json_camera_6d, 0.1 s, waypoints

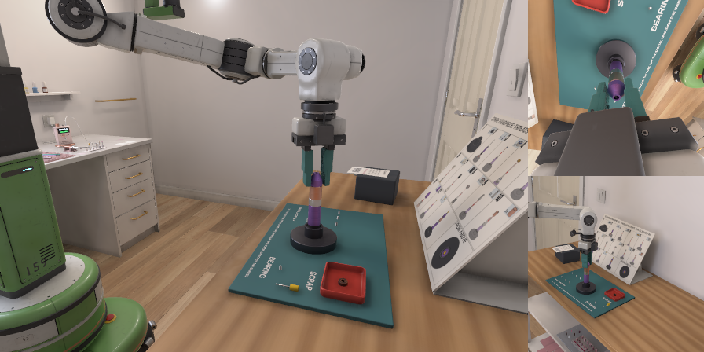R 106 6 618, 1 96 29, -99 4 -10, 27. Base. Camera 340, 0 -96 -29
{"arm": {"position": [0.106, 0.006, 0.618], "rotation": [0.110, 0.292, -0.950, -0.994, 0.041, -0.103], "gripper": 0.027}, "base": [0.000, 0.000, 0.000]}

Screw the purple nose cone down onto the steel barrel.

{"arm": {"position": [0.107, 0.005, 0.618], "rotation": [0.105, 0.292, -0.951, -0.994, 0.039, -0.097], "gripper": 0.000}, "base": [0.000, 0.000, 0.000]}
